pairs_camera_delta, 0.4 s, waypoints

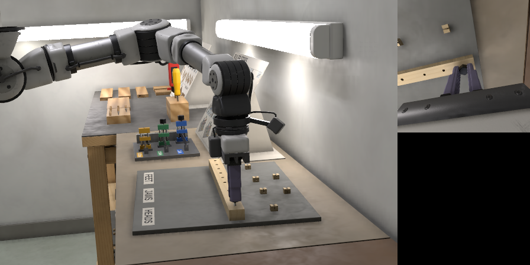R 70 117 1103, 5 98 21, 7 20 -98, 16. Base. Camera 404, -5 -98 -21

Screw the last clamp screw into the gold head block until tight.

position x=-4 y=-30 z=-3 rotation rx=-0.1 ry=-1.0 rz=-0.2 grip=-16 | base forward=+0 left=+0 turn_left=+0.0
